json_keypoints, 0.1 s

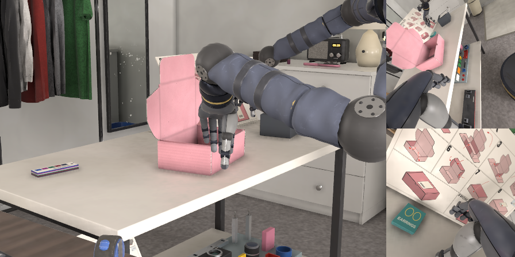R 437 -706 74, 0 0 -100, 75 -66 0, 83, tips 15 -2 124, 21 95 126, 4 96 125, -13 96 122, -28 95 107. L 464 126 130, 0 0 -100, 1 100 0, 96, tips 15 12 123, 21 -106 124, 4 -106 126, -13 -106 122, -28 -104 102. Base. Camera 431 1214 413, 9 -97 -21, -100 -9 0
{"right": {"points": [436.9, -705.7, 193.6, 398.1, -672.3, 73.5, 475.9, -739.9, 73.7], "thumb": [14.6, -2.5, 124.4], "index": [21.1, 95.2, 125.6], "middle": [3.7, 95.9, 125.2], "ring": [-12.6, 96.2, 122.0], "little": [-27.7, 95.3, 106.9]}, "left": {"points": [464.6, 126.9, 249.8, 464.6, 184.5, 129.7, 464.0, 68.5, 130.0], "thumb": [14.8, 12.0, 123.0], "index": [21.0, -105.5, 124.3], "middle": [4.0, -105.9, 125.8], "ring": [-12.5, -106.4, 121.6], "little": [-28.0, -104.2, 102.3]}, "base": [0.0, 0.0, 0.000]}

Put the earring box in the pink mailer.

{"right": {"points": [443.4, -698.2, 193.5, 404.4, -664.9, 73.4, 482.4, -732.2, 73.7], "thumb": [14.7, -2.4, 124.4], "index": [21.1, 95.4, 125.6], "middle": [3.7, 96.0, 125.1], "ring": [-12.6, 96.4, 122.0], "little": [-28.0, 97.3, 106.7]}, "left": {"points": [464.6, 126.8, 249.8, 464.7, 184.4, 129.7, 464.1, 68.4, 130.0], "thumb": [14.7, 12.3, 123.5], "index": [21.1, -105.4, 124.5], "middle": [4.0, -106.1, 125.8], "ring": [-12.4, -106.3, 121.6], "little": [-28.2, -104.2, 102.8]}, "base": [-0.3, 0.0, 0.000]}
